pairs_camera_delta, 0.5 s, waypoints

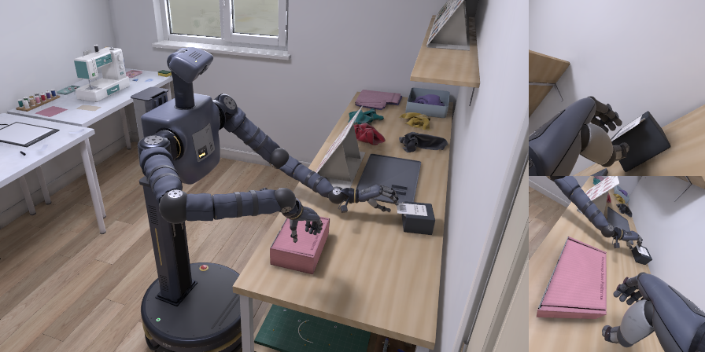R 125 193 1480, 3 86 52, 70 -39 60, 52, tips 15 14 125, 21 81 125, 4 80 126, -13 81 122, -27 83 109. L 515 121 1798, 83 54 11, -51 69 51, 30, tips 15 -24 125, 21 -70 125, 4 -69 126, -13 -70 122, -28 -72 109. Base. Camera 1085, -1 -87 -50

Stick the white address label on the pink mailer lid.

R: position x=+0 y=+1 z=+0 grip=+1 thumb thumb_x=+0 thumb_y=+0 thumb_z=+0 index index_x=+0 index_y=+0 index_z=+0 middle middle_x=+0 middle_y=+0 middle_z=+0 ring ring_x=+0 ring_y=+0 ring_z=+0 little little_x=+0 little_y=+0 little_z=+0 | L: position x=+30 y=+7 z=-4 rotation rx=+0.1 ry=-0.1 rz=+0.1 grip=+1 thumb thumb_x=+0 thumb_y=+0 thumb_z=+0 index index_x=+0 index_y=+0 index_z=+0 middle middle_x=+0 middle_y=+0 middle_z=+0 ring ring_x=+0 ring_y=+0 ring_z=+0 little little_x=+0 little_y=+0 little_z=+0 | base forward=+0 left=+0 turn_left=+0.0
